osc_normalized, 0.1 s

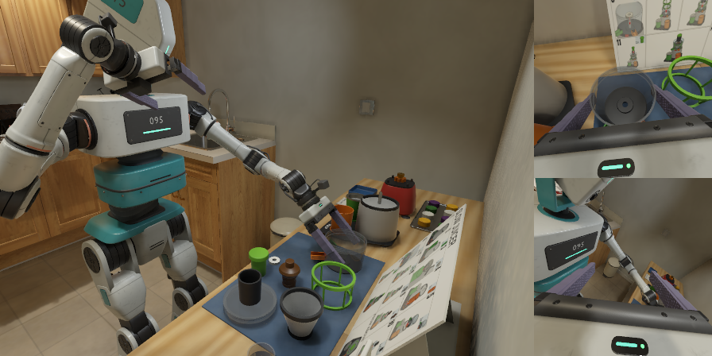R 331 -65 484, -24 88 -41, 88 38 29, 128. L 728 185 49, 73 0 -68, 0 -100 1, 128. Base. Camera 938 -573 531, -52 79 -33, 83 55 1

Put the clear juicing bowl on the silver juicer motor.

[0.000, 0.000, 0.000, 0.000, 0.000, 0.000, -1.00, 0.000, 0.000, 0.000, 0.000, 0.000, 0.000, -0.70, 0.000, 0.000, 0.000]
